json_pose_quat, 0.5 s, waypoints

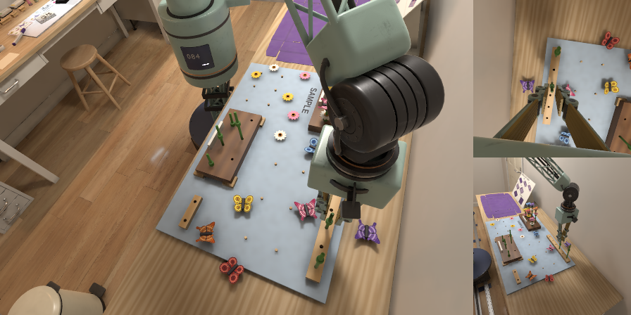R 877 458 957, 0 0 -100, -33 -94 0, 20. Base. Camera 1092 349 1531, -53 -17 -83, -7 99 -15
{"arm": {"position": [0.877, 0.458, 0.957], "rotation": [0.000, -0.986, 0.169, 0.000], "gripper": 0.020}, "base": [0.000, 0.000, 0.000]}

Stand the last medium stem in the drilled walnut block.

{"arm": {"position": [0.877, 0.458, 0.953], "rotation": [-0.001, -0.987, 0.163, 0.000], "gripper": 0.007}}
